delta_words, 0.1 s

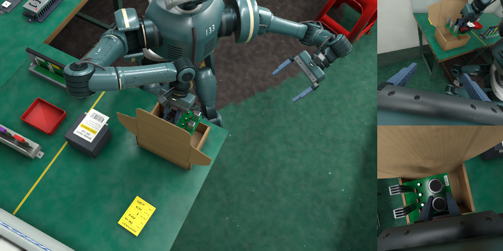R 11 1029 520, -16 93 -33, -89 0 45, 29. L 406 958 627, -70 61 -38, -48 -1 88, 110. Base. Camera 1173, 6 90 43, 100 -7 0

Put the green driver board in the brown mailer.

R left 3 down 10 near 7 tipaway 0 close 29 L right 0 B500500500
